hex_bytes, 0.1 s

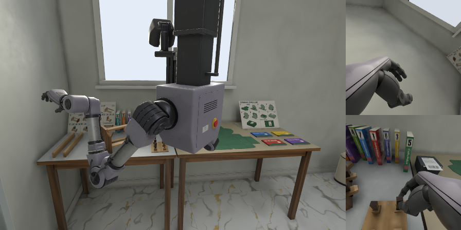R -56 579 1403, -47 88 -2, 21 13 97, 0, tips 13 37 123, 21 57 125, 5 44 69, -11 40 61, -27 38 56. L -564 216 867, -70 61 38, 43 78 -46, 42, tips 15 -18 124, 23 -75 126, 5 -75 125, -13 -76 122, -34 -76 110. Base. Camera 1438, 1 28 96, 100 -2 0

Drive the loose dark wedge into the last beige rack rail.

9058277C581981F7A9FFF8008008008008008008008007F280080D7F28008008008008008008008008008FF800800800800800800800800800800800800800800800800800800
